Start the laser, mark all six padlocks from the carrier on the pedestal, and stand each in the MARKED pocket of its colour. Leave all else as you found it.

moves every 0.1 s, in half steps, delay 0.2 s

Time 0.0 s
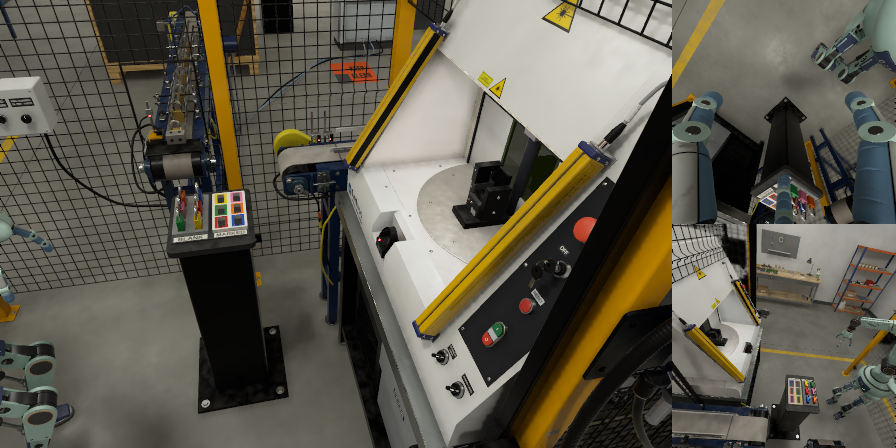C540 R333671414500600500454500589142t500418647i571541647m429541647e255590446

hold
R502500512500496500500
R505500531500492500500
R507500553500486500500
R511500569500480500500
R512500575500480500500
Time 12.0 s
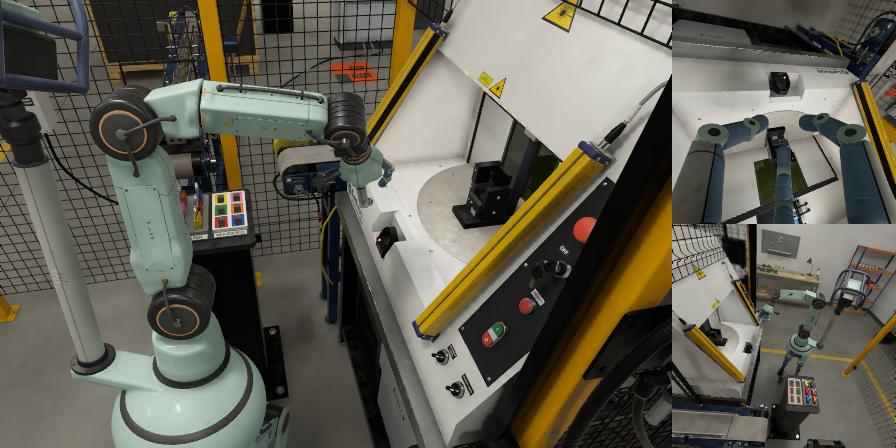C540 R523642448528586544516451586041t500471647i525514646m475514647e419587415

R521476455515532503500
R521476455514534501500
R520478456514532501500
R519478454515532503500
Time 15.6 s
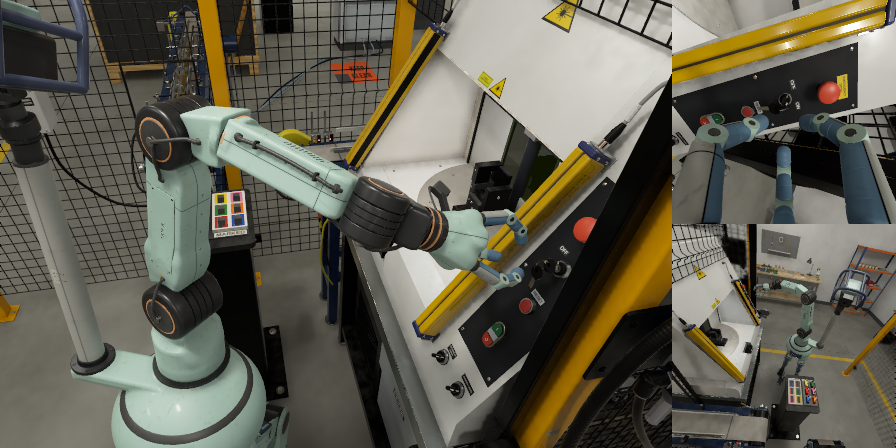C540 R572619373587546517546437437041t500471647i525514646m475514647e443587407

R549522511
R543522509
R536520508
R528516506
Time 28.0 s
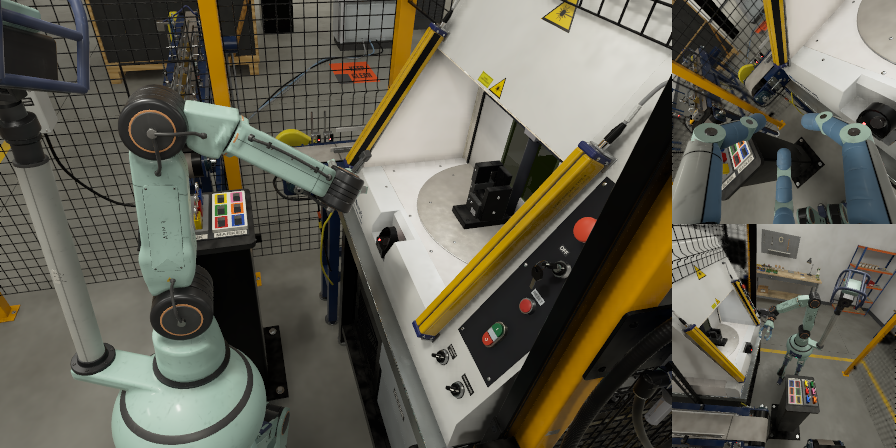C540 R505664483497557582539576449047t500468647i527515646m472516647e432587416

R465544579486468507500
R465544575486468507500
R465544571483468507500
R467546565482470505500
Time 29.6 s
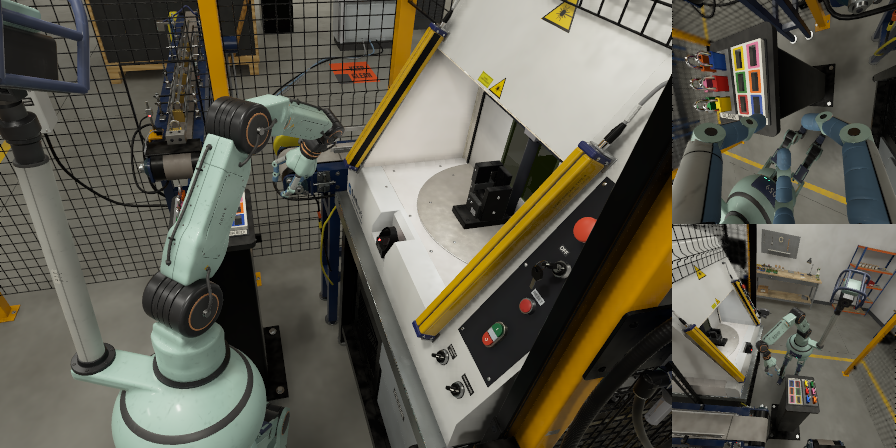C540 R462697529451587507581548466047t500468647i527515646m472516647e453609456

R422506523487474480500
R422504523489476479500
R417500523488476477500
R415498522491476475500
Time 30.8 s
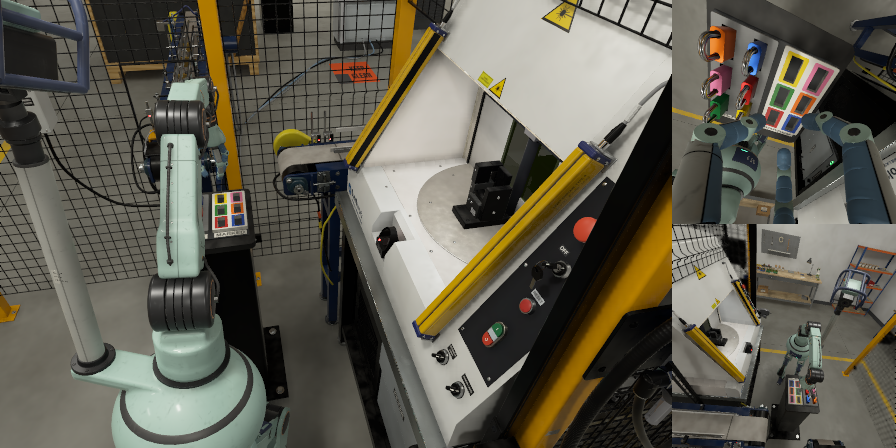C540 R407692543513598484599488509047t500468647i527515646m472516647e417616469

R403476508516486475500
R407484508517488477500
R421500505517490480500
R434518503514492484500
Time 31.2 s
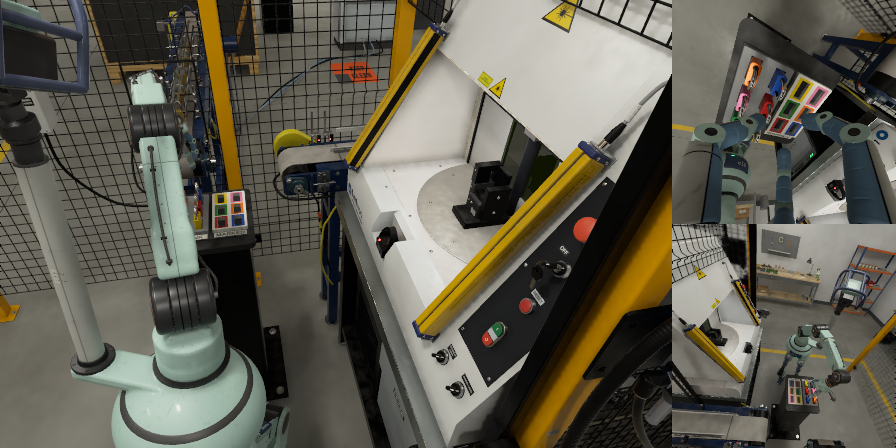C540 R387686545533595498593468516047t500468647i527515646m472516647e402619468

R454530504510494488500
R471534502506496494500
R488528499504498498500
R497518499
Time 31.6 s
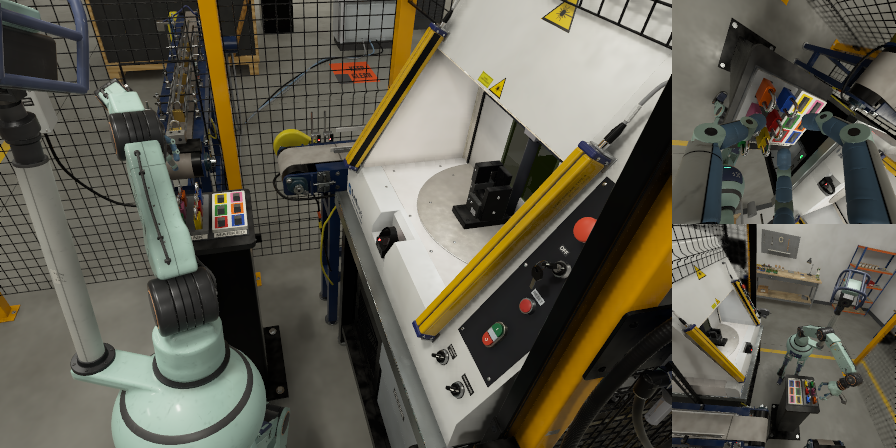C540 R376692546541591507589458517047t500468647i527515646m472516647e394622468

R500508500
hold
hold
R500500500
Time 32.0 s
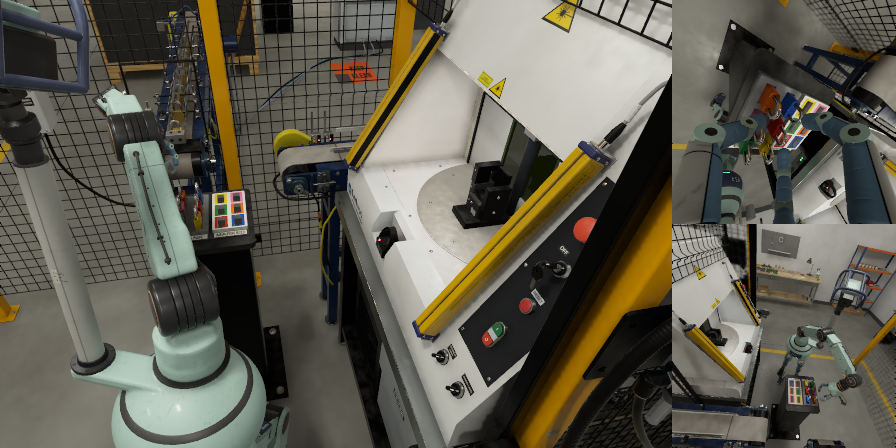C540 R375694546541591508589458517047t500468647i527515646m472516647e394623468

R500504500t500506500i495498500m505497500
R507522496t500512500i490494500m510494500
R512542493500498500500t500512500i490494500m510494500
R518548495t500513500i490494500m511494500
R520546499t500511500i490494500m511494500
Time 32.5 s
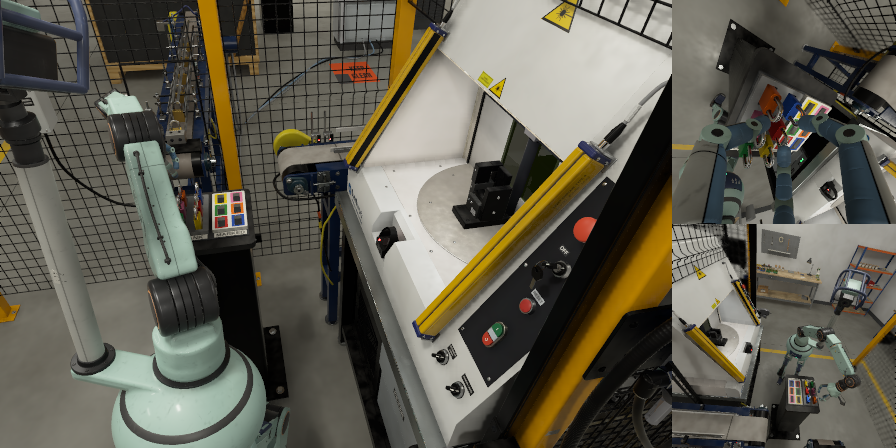C540 R377699546541591509589458518029t500478647i520511647m480512647e394622468

R516540501t500509496i489494495m511494495
R514536501t500504500i496498500m504498500
R511526503t500508497i491495495m510494495
R508520503t500516492i483489489m517487489
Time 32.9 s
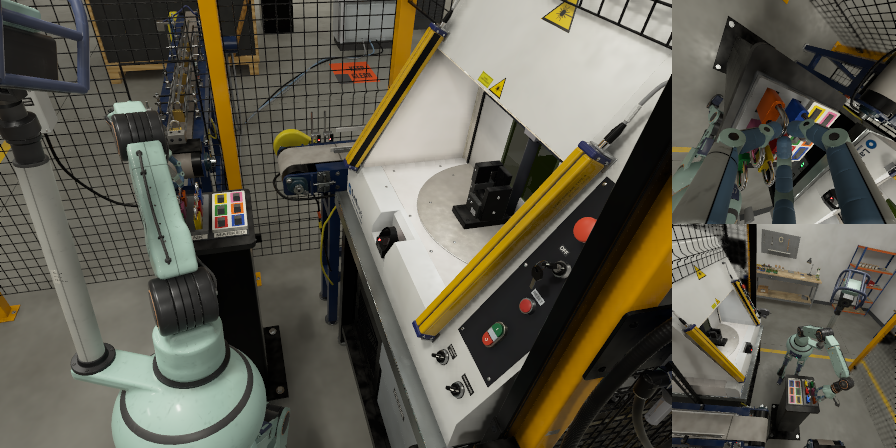C540 R380708546541591509589458518007t500489645i509506645m491507645e396623469

R505510502t500523485i475484480m524483480
Rt500515490i483490487m517490486
Rt500509495i489494493m512494493
Rt500505498i494497497m507497497
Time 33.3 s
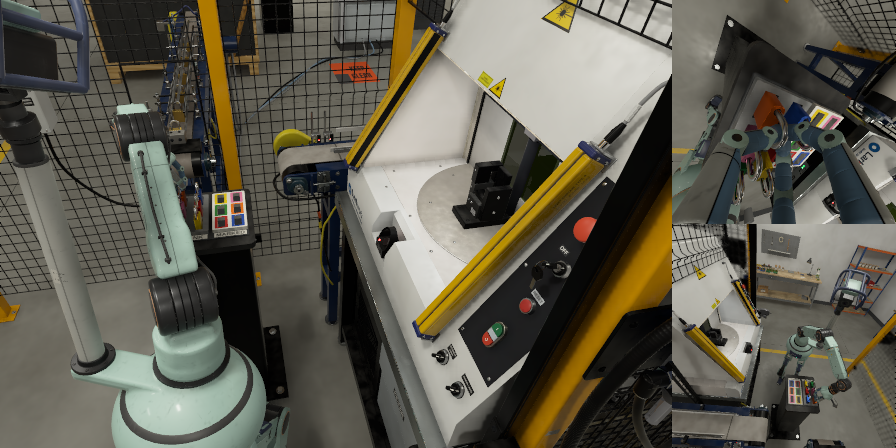C540 R382711546541591509589458518000t500494644i505502643m495502643e396624470

Rt500495502i505504503m495504503
Rt500499500i501501501m500501500
Rt500501499i499500500m502500499
R500498500t500503499
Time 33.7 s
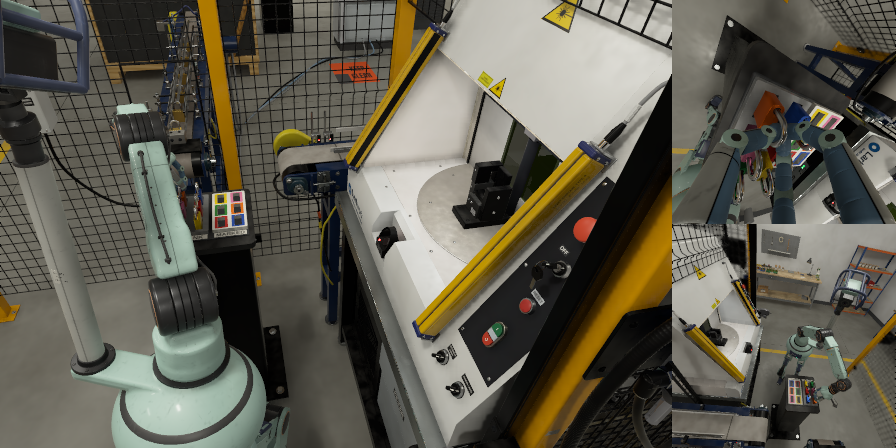C540 R382711546541591509589458518002t500490646i508504645m492504645e396624470

R500496500t500504498i496498498m504498498
R500492500t500502499i498499499m502499499
R500482500
R500474500i499500500m501499500
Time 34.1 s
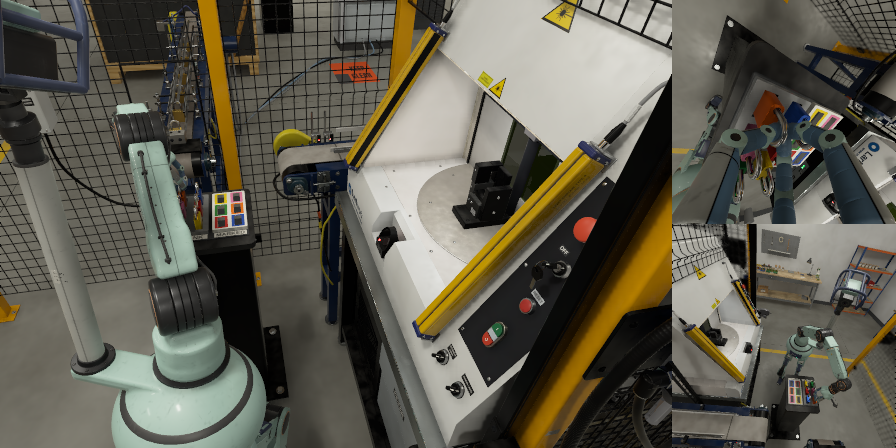C540 R382710546541591509589458518000t500491645i507504645m494504644e396624470

R500462500
R500450500
R502436499t500501500
R505430497t500502499
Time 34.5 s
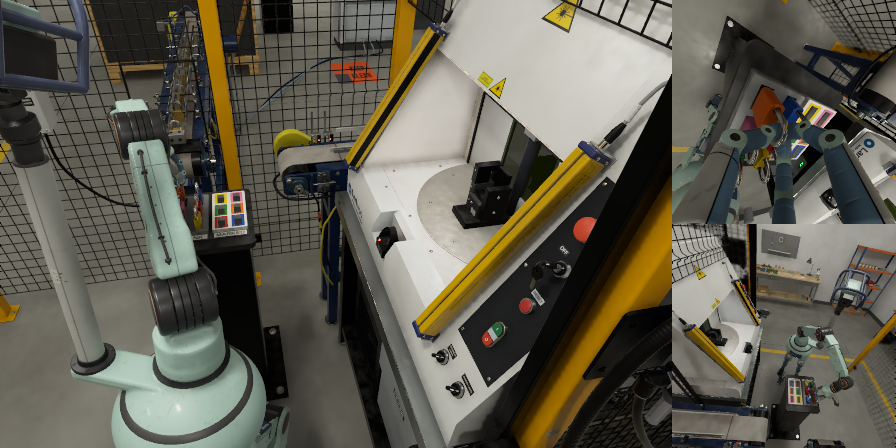C540 R382702546541591509589458518001t500491645i508504645m493504645e397621468

R513424495i498499499m502499499
R527424490499500498500
R544432486
R561442479t500503499
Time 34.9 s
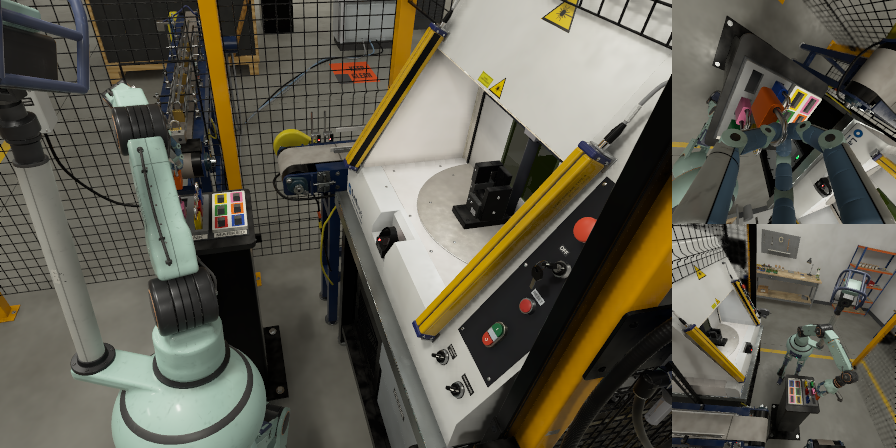C540 R385686545541591509589458518001t500491646i507504645m493504645e400615464

R574454472501500497500
R585464469
R592470465t500502499
R597474465501502497500i499500500m501500500
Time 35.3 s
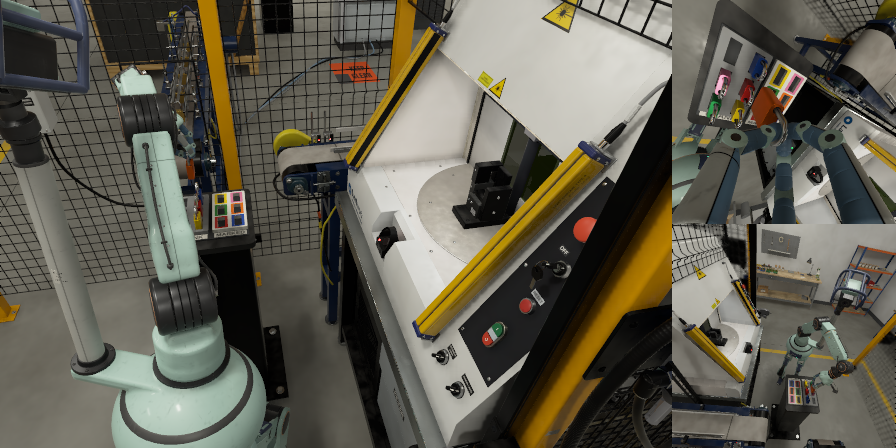C540 R401675539542590509588457518001t500491646i507504645m493504645e410605455

R595476466500502496500t500501500i500501500
R595478466m499500500
R593478467499500498500t500501500i501500500
R593476467501500497500t500500499m499500500
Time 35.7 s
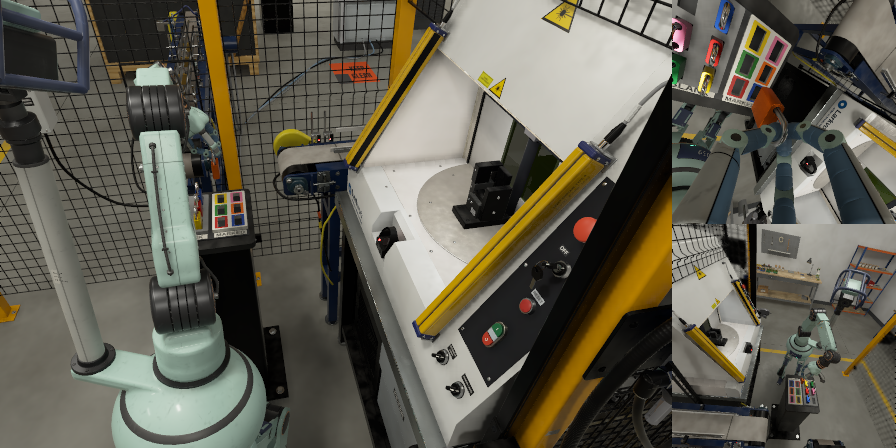C540 R422670531544589509588455518002t500490646i508505645m493504646e420597445

R597476465500500496500i501500501
R594476464t500501500
R595476466501502497500t500503499i498499499m502499499
R595476466t500505498i495498497m504498498
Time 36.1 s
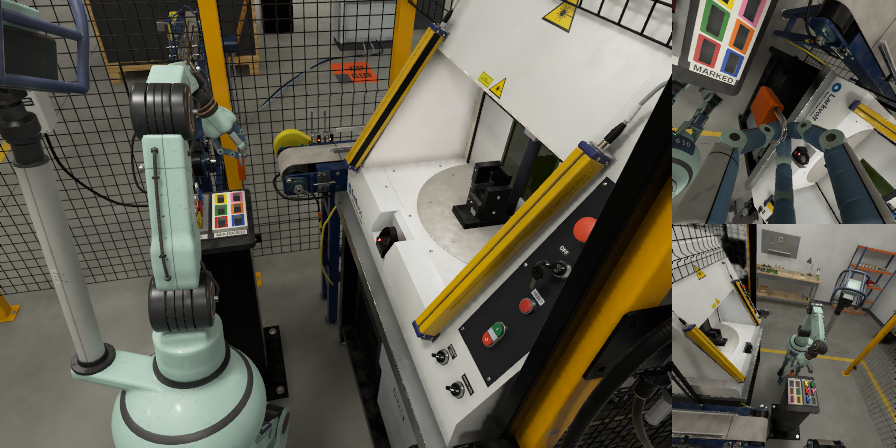C540 R444665524545589509587454518004t500489646i509505646m492504645e426592434

R595476466500500496500t500504498i497498498m503498499
R597476465t500503499i499499500m501499500
R595476466500500496500t500502499
R595478466t500501499i501500500
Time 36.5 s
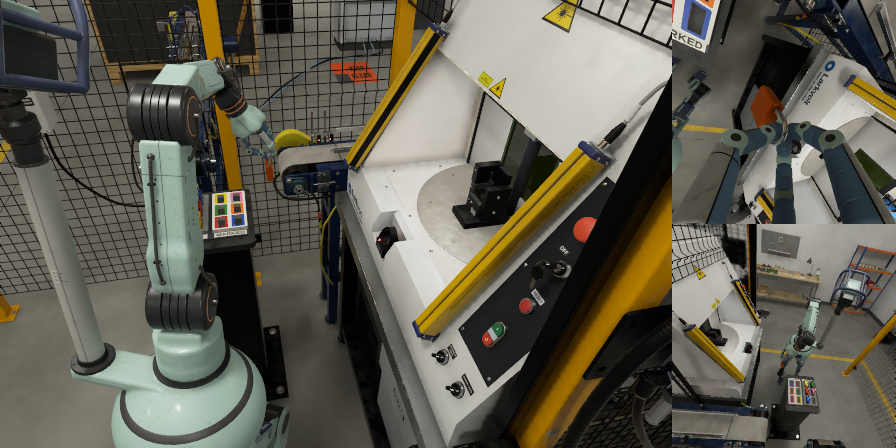C540 R465660516547588510586452518002t500490646i508505645m493504645e430589425

R598478467500500496500m499500500
R598480467502500495500t500501500
R596482467502500495500
R598482467502500495500i499500500m501500500
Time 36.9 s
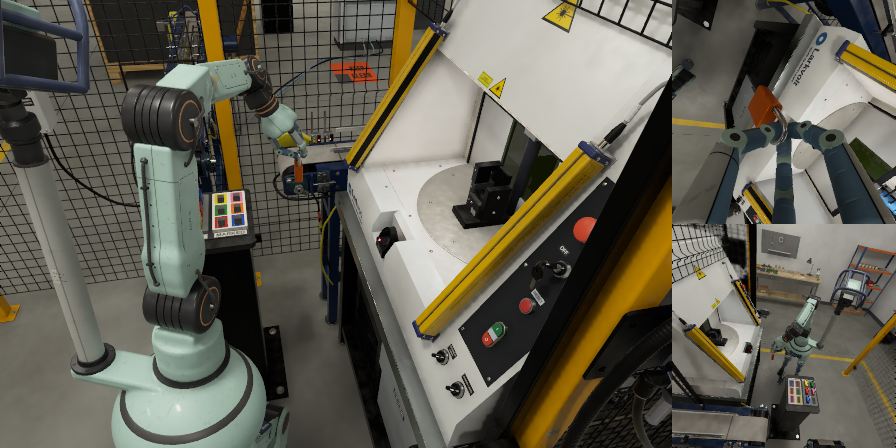C540 R486656509549587510585450517003t500489646i508505645m493504646e430588420

R599484468501502493500t500502499m501500500
R597486469502502490500
R600490470502500490500i501500500m499500500
R598492471502500490500
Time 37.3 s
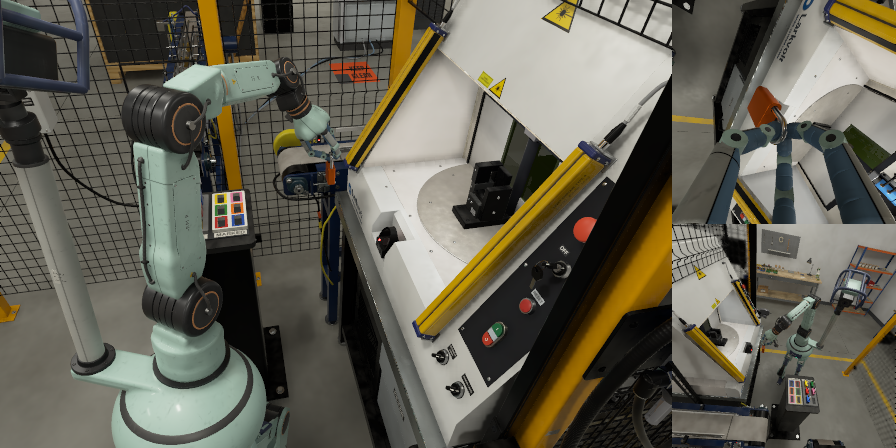C540 R508652501553584511583446516003t500489647i508505646m493505646e432588420

R599494473502500487500t500501499
R599498473502500487500
R599500473502500487500
R601500474501500486500t500502499i499499500m501499500
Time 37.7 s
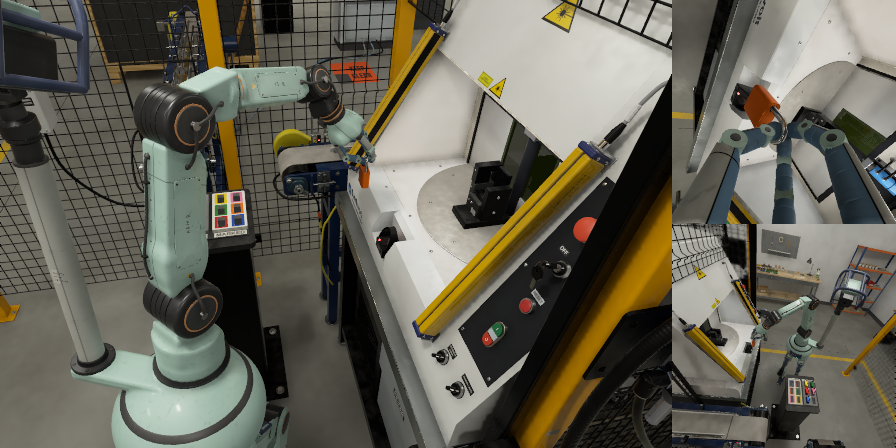C540 R530651495559580512579440516005t500489647i509505646m492505646e436589423

R602502478503502485500t500504499i497498499m503498499
R597504483503502485500t500505498m504498498
R595502488502500483500t500504499m502499499
R596502493504500482500t500502499i499499500
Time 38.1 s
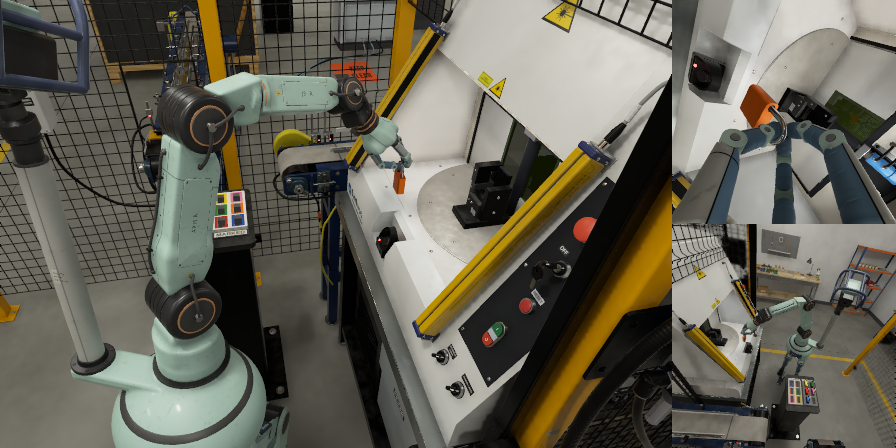C540 R552651489566574513572433514002t500490647i508505645m493504646e444591428

R594502498504500482500m500499500
R590502503502500483500t500501499i501500500m499500500
R585502507503500485500
R576500512503500485500
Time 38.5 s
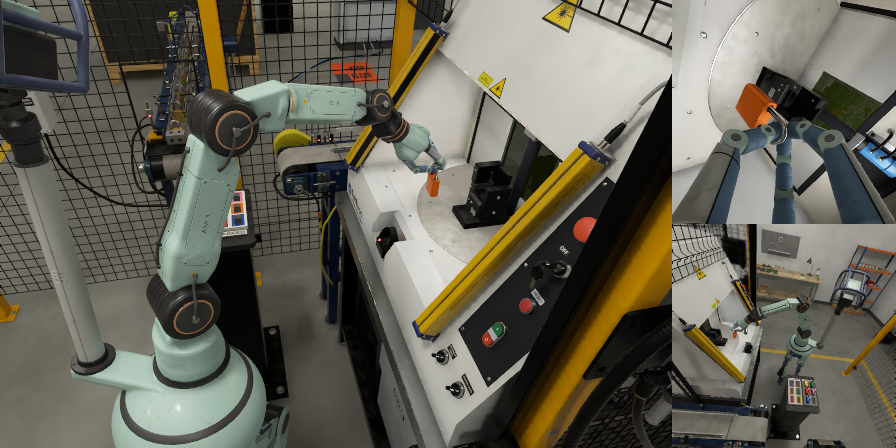C540 R573651488575565514564424513002t500490647i508504646m493504646e455596432

R560500511504500486500
R544500511503498489500
R527500508503498492500
R516500505502500495500
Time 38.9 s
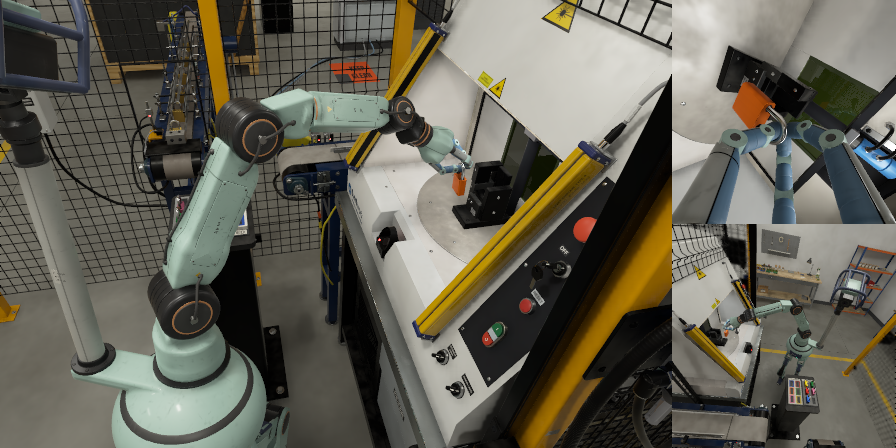C540 R587651490580558516557419511004t500489647i509505646m492504646e464601436

hold
R503500501i500501500
Rt500501500
hold
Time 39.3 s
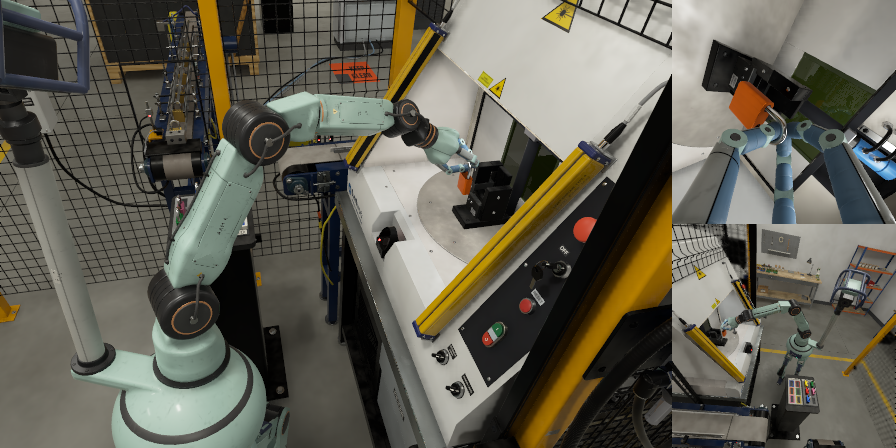C540 R590651491581556516555417511004t500489647i509505646m492504646e466602436

hold
R505500502
R515502503500498500500
R531508506
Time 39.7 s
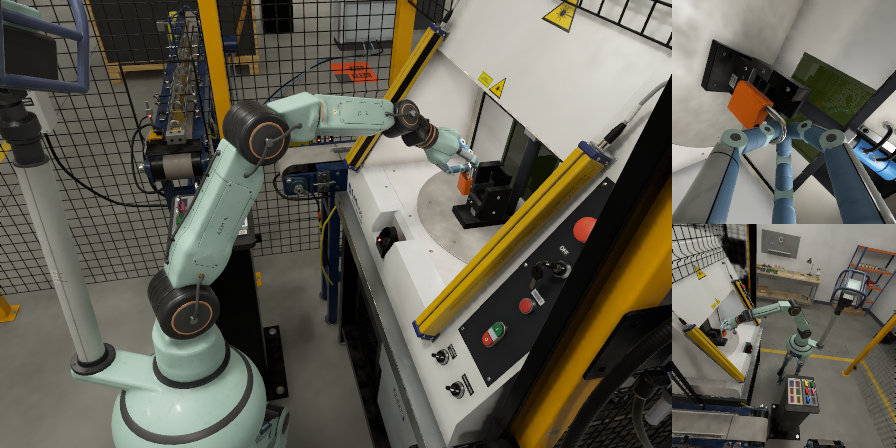C540 R590651491581556516555417511004t500489647i509506646m492504646e466603437

R540510508
R551512511
R557510513
R556508511
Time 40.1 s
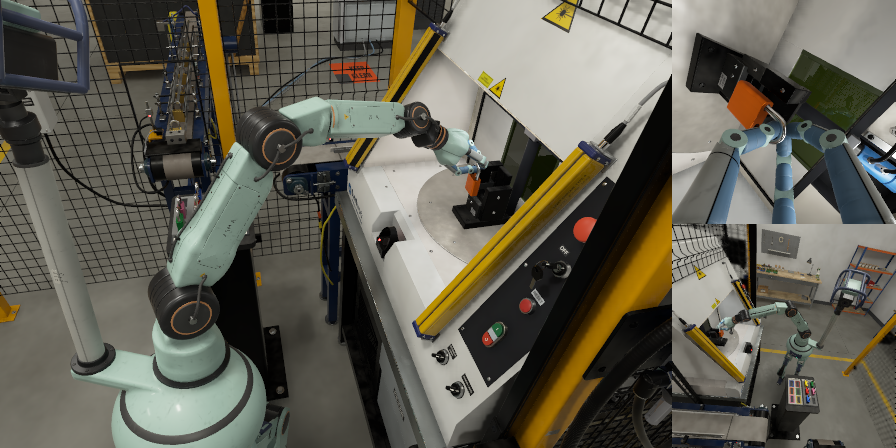C540 R599654493581556517555417511004t500488647i509506646m492504646e474609439

R550504510
R540502508
R531502506
R520504503
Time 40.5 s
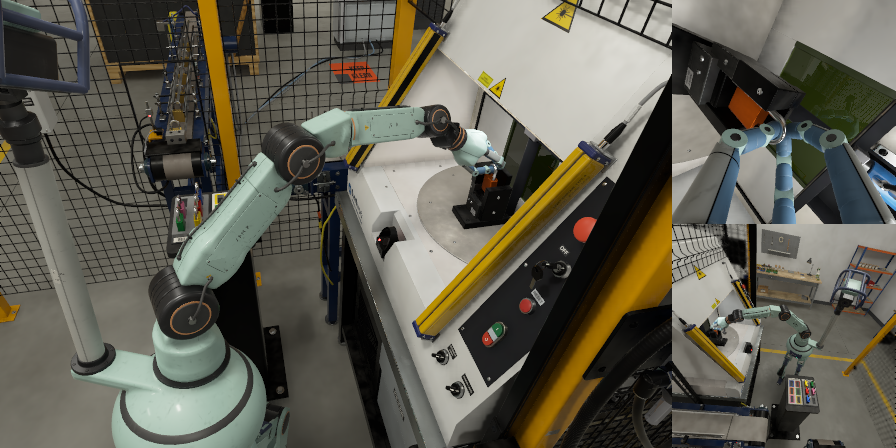C540 R610655495581557516555418511004t500488647i509506646m492504646e484618442

R510506502
R503508501
R500508500
R496506500
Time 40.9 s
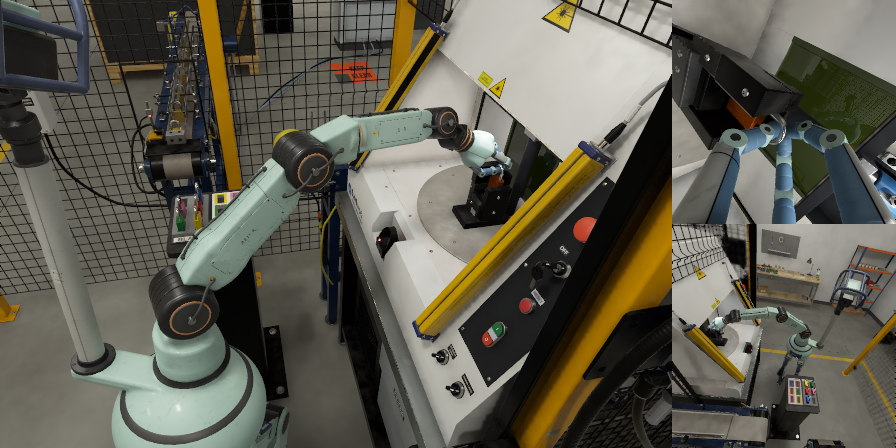C540 R613656496581556517555417511004t500489647i509506646m492504646e487622443

R490502498
R487502498
R487506498
R490510498
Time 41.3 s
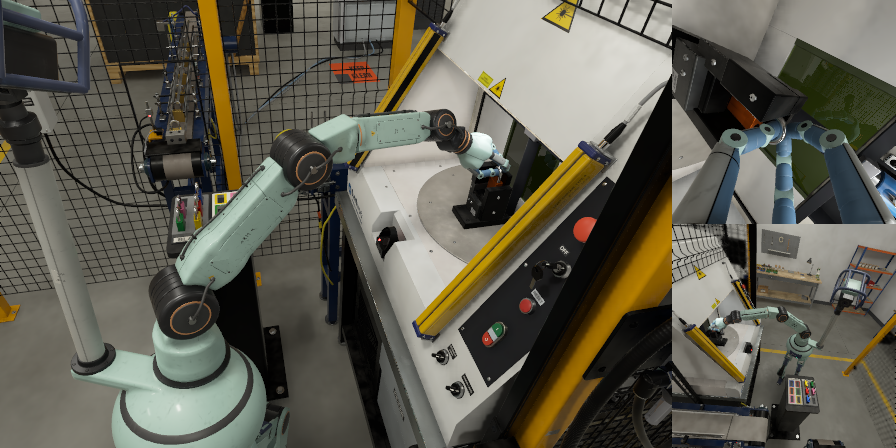C540 R611658495581556517555417511004t500489647i509506646m492504646e485620442

R496512500
R497508499
hold
hold
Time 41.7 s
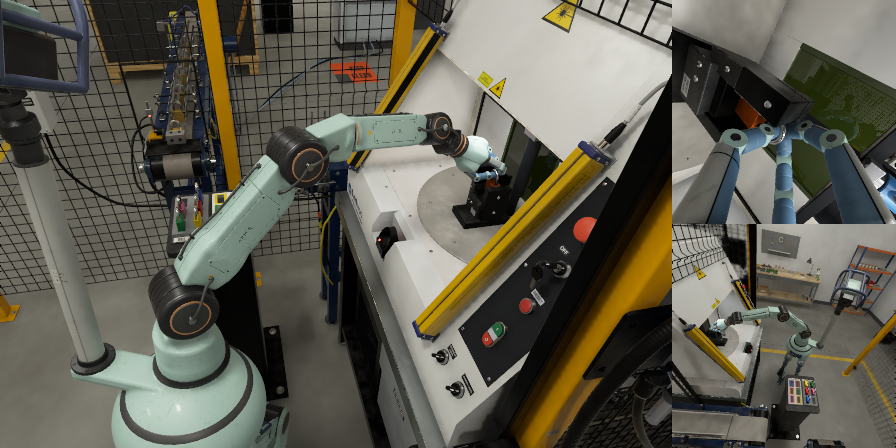C540 R610660495581556517555417511004t500489647i509506646m492504646e484619442

R500500500
Rm499501500
Rt500499499i502501500m497502500
Rt500495499i506503501m494504501
Rt500492499i508504501m492505501
Rt500493500m493504501
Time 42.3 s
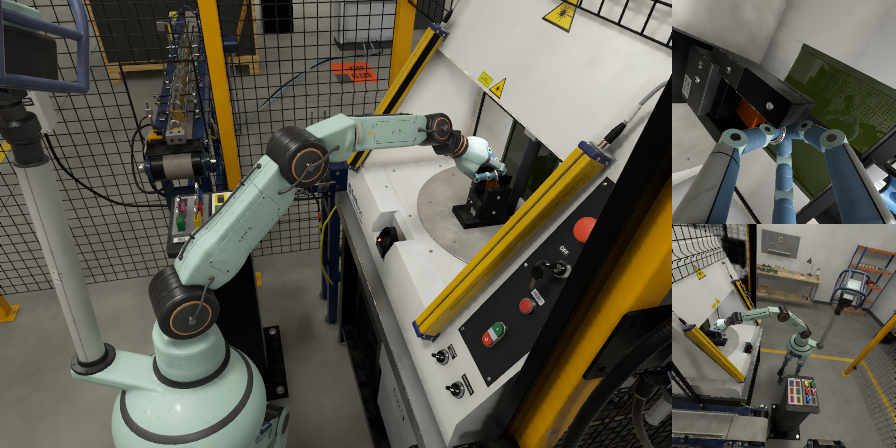C540 R610660495581556517555417511007t500487647i509506646m491505646e484619442

Rt500496500
Ri502501500
hold
R500500500
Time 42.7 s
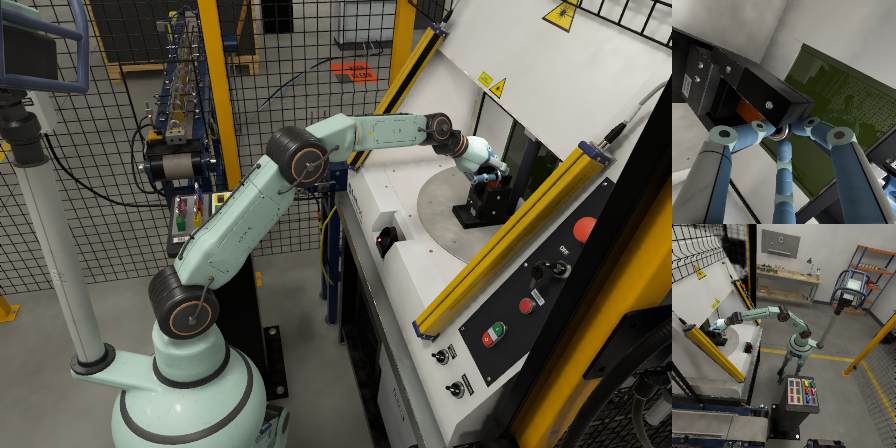C540 R610660495581556517555417511023t500480646i516509647m483510647e484619442

R497496499
R493490499
R485484497
R475482495
R462478493
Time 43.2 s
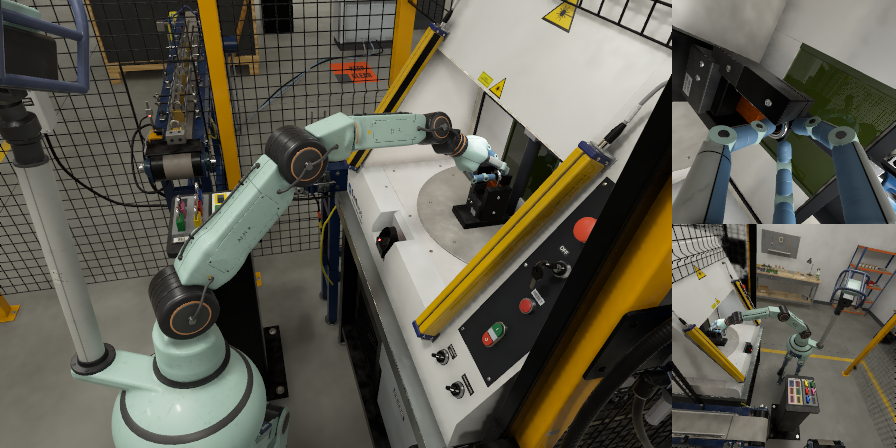C540 R609658495581556517555417511024t500480646i517510646m483510647e482617442

R451478489
R451482489
R457488491
R470492495
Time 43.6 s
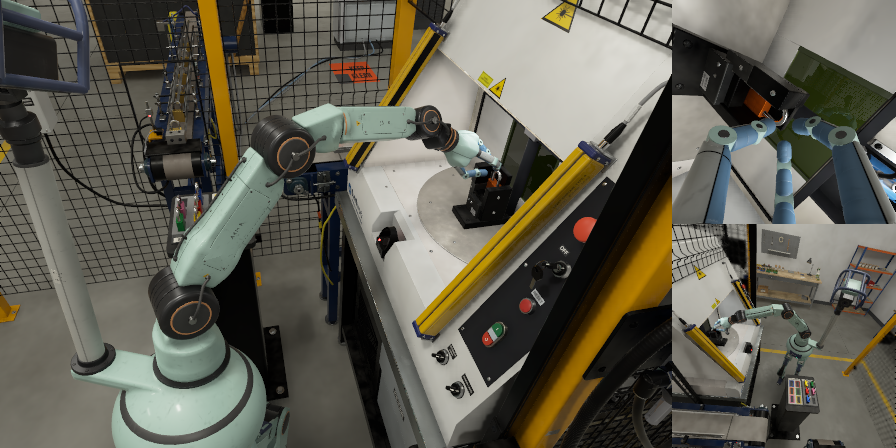C540 R600654493581556517554417511024t500480646i517510647m483510647e474608439

R483496498
hold
hold
hold
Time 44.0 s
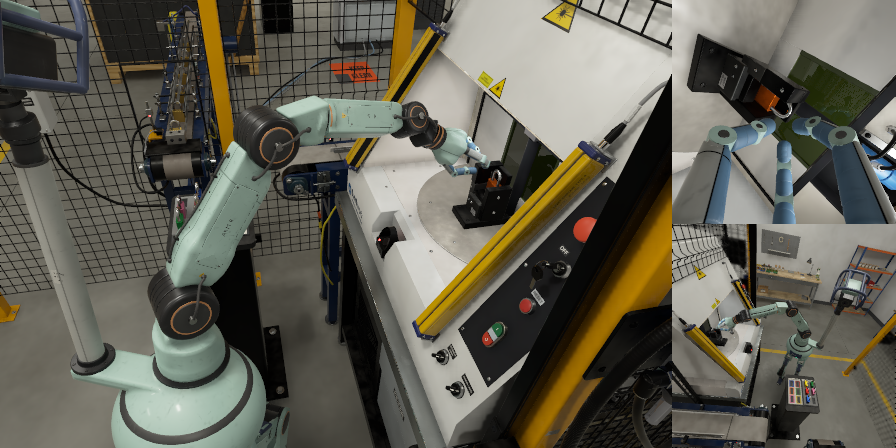C540 R595652492581556517555417511024t500480646i517510647m483510647e470605438

R475504495t500505500i496498500m505497500
R444508489499500503500
R419512484i496497500m505497500
R407516481498500505500t500505500i496497500m505497500
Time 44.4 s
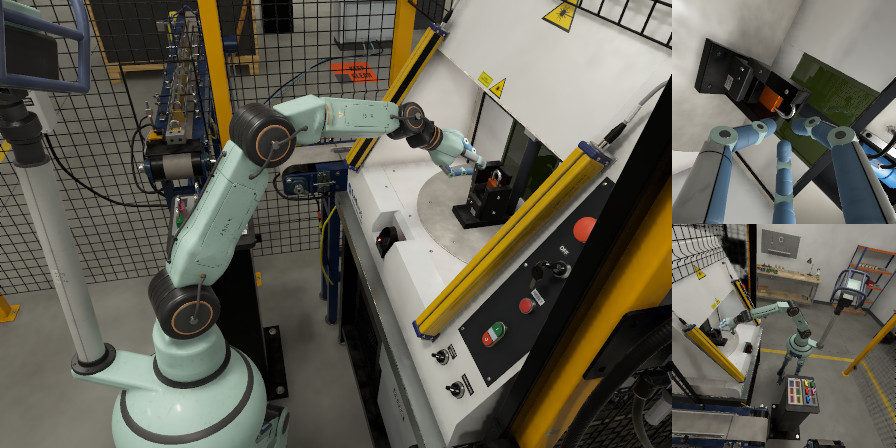C540 R589653491581556517555417511017t500484646i515509647m486508647e465602436

R401518480i496497500m505497500
R403520479498502505500t500505500i495498500m505497499
R406526480499502507500t500505500i495498500m505497499
R406532480499500507500t500505500i495497500m505497500
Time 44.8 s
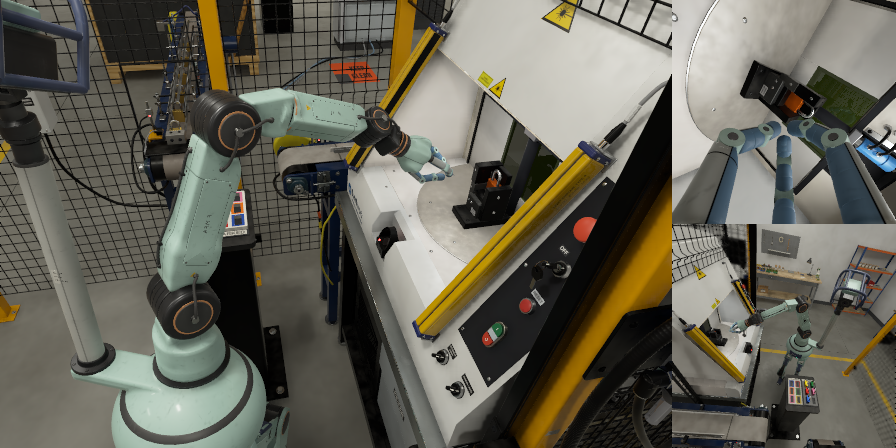C540 R568657486580558516557419512006t500489646i510506647m491505647e450593430

R407538479498500505500t500505500i495497500
R409546478498500505500t500503498i495497497m504497497
R416554479498500505500t500505497i493496496m506496496
R418562478498502505500m507496496
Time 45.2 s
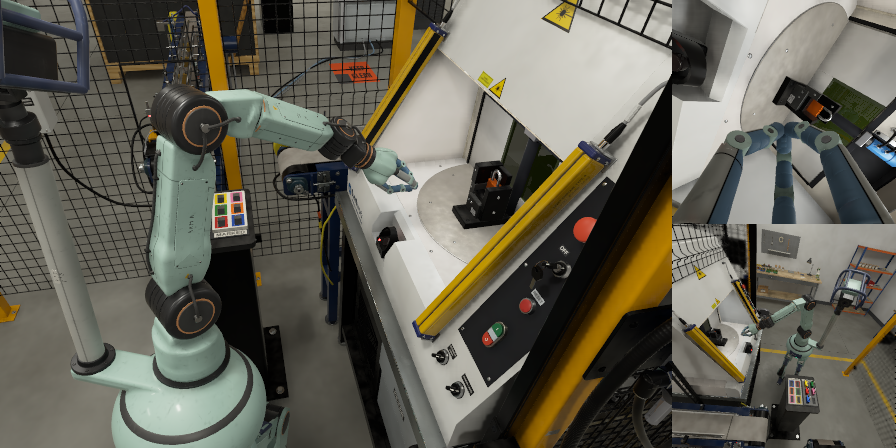C540 R547665482578561516560421512000t500492647i507504648m494504648e438589423

R423566478498502505500t500505498
R428572479
R446574483499500503500
R466580486497500504500t500505498
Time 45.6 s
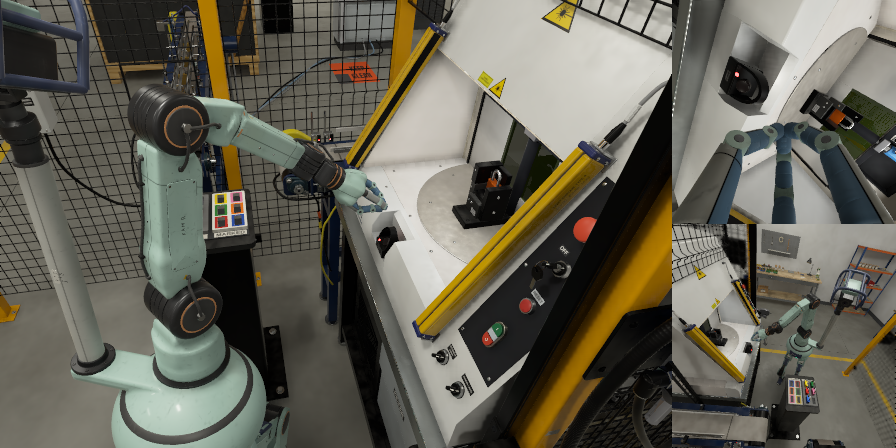C540 R530679477576563516562422512000t500492647i507504647m494503647e433588419

R499576494
R526568502
R540558506501500502500
R540546506
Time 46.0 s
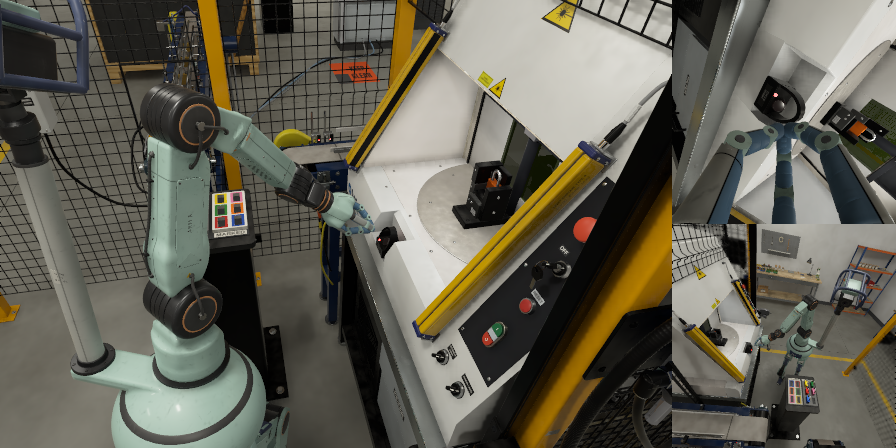C540 R529696476575564515562423513000t500493647i507504647m494503647e440590427

R532534506
R525524505m506497497
R520516503t500504498
R513512502
